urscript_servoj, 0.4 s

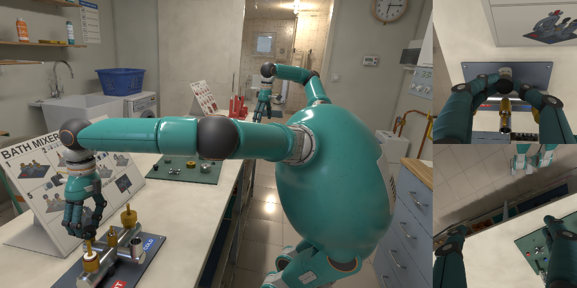R joints 137 93 -81 130 123 -96 -20, 344 -239 201, 0 -1 -100, 4 100 -1, 126, tips 0 -75 146, 12 74 147, -12 74 147. L joints 109 112 -97 71 -73 85 -94, 386 680 87, -3 4 -100, 27 -96 -4, 21, tips 0 21 145, 12 -16 146, -12 -18 146. Torso joints 403. Base. Camera -151 974 501, 50 -80 -33, -84 -54 5
servoj([2.3990, 1.6234, -1.4161, 2.2744, 2.1387, -1.6762, -0.3468]) # right
rq_move(0) # right
set_thumb([0.000, -0.075, 0.146]) # right
set_index([0.012, 0.074, 0.147]) # right
set_middle([-0.012, 0.074, 0.147]) # right
servoj([1.9025, 1.9539, -1.6950, 1.2313, -1.2780, 1.4906, -1.6370]) # left
rq_move(213) # left
set_thumb([0.000, 0.021, 0.145]) # left
set_index([0.012, -0.016, 0.146]) # left
set_middle([-0.012, -0.018, 0.146]) # left
set_torso([0.403])
set_base([0.000, 0.000, 0.0000])

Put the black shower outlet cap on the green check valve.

servoj([2.4022, 1.6233, -1.4141, 2.2726, 2.1408, -1.6792, -0.3465]) # right
servoj([2.0490, 1.9936, -1.8194, 1.2806, -1.2975, 1.4581, -2.5232]) # left
rq_move(243) # left
set_thumb([0.000, 0.000, 0.136]) # left
set_index([0.012, -0.002, 0.141]) # left
set_middle([-0.012, 0.001, 0.138]) # left
set_torso([0.402])
set_base([0.000, 0.000, -0.0002])
